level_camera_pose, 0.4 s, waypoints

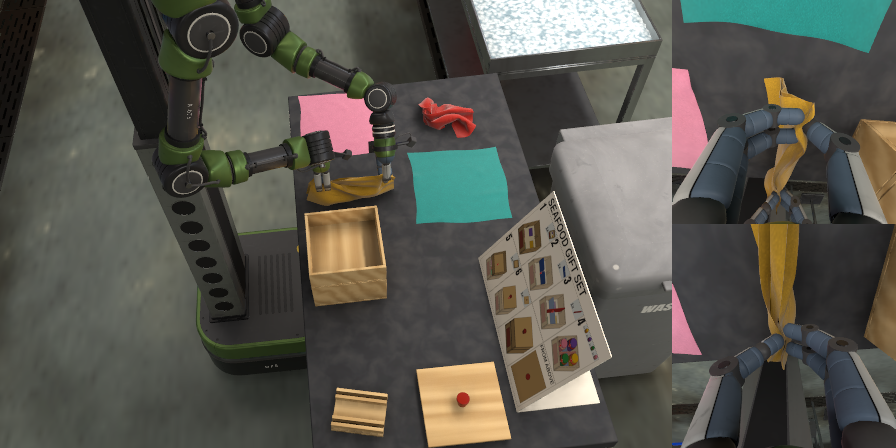R -135 1479 1188, 0 100 0, 9 0 -100, 0, tips 0 -9 143, 12 8 145, -12 8 145. L 35 1479 1210, 0 100 0, 9 0 -100, 0, tips 0 15 147, 12 10 128, -12 10 128. Base. Camera 1566, -5 81 58, 100 7 0
R466870547500600500509500400000t500500500i500500500m500500500 L509870553500600500509500400000t500500500i500500500m500500500 B500500500

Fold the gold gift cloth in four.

R467876540500600500509500400000t500502499i500498499m500498499 L509876546500600500509500400000t500494498i500504497m500504497
